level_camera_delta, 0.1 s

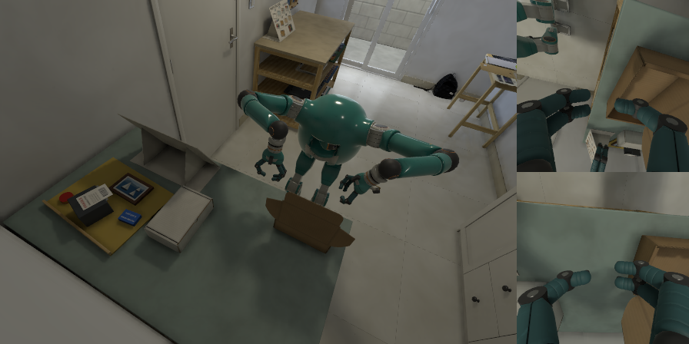R 103 807 675, -6 98 -17, 94 0 -34, 30, tips 0 -24 130, 12 23 131, -12 23 131. L 407 805 601, -39 90 18, -28 7 -96, 30, tips 0 24 129, 12 -23 131, -12 -23 131. Base. Camera 1794, 5 75 66, 100 -7 0

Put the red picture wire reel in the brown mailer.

R471498532503496499499t500500500i500500500m500500500 L500500500500500500501t500500500i500500500m500500500 B500500500
